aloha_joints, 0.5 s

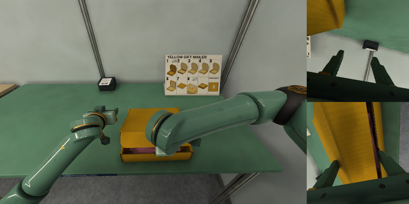R joints 100 18 -96 124 94 -116 53, 447 -28 150, 53 0 -85, -85 -3 -53, 89. L joints 34 29 -32 122 24 -91 -107, 591 210 153, 90 6 -44, -7 100 -3, 62. Torso joints 278. Base. Head 0 38. Camera 177 0 527, 79 0 -61, 0 -100 0
[0.600, 0.503, -0.552, 2.124, 0.410, -1.590, -1.870, 0.57, 1.737, 0.322, -1.673, 2.169, 1.635, -2.017, 0.923, 0.80, 0.278, 0.000, 0.000, 0.000, 0.000, 0.658]

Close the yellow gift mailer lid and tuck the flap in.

[0.894, 0.208, -0.628, 1.680, 0.590, -1.754, -1.911, 0.74, 1.678, 0.315, -1.727, 2.186, 1.552, -2.008, 0.959, 0.80, 0.278, 0.000, 0.000, 0.000, 0.000, 0.659]
